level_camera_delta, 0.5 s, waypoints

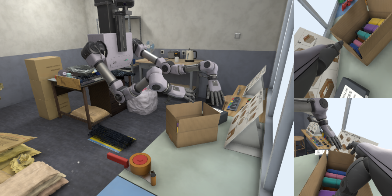R 179 385 981, 20 87 44, 98 -22 -1, 96, tips 15 -33 112, 29 130 106, 5 128 110, -18 124 109, -42 113 95. L 426 459 1156, -1 99 14, 0 -14 99, 29, tips 55 -104 74, 30 -143 97, 5 -153 102, -20 -147 95, -44 -122 85. Base. Camera 646, -1 35 94, 100 3 0

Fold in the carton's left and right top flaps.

R500532500500500500500t500495494i500502498m500506495r499509493l498511487 L499508501500500500499t500500500i500500500m500500500r500499500l500500500 B500500500
